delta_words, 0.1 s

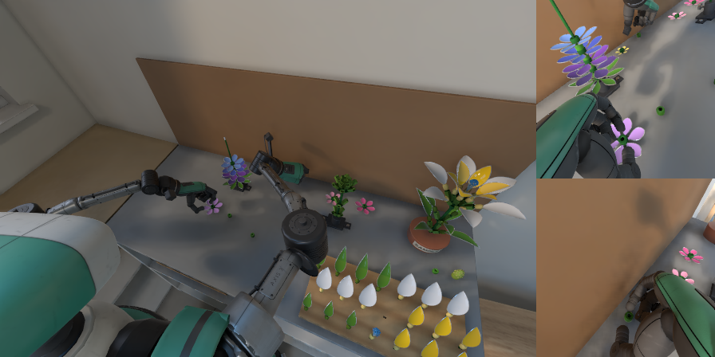R 34 727 624, 5 90 44, 99 0 -11, 12, tips 18 28 106, 18 65 108, 6 44 74, -10 40 66, -21 39 59. L -294 723 486, 22 95 -24, -72 0 -69, 11, tips 17 -28 106, 17 -66 107, 6 -43 74, -10 -40 66, -21 -39 59. Base. Camera 761, -7 76 64, 100 10 0

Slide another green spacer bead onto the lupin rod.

R right 3 down 4 near 1 tipaway 0 open 1t500500500i500499500m500500500r500500500l500500500 L right 0 close 1t500500500i500500500m500500499r500500500l500500500 B500500500
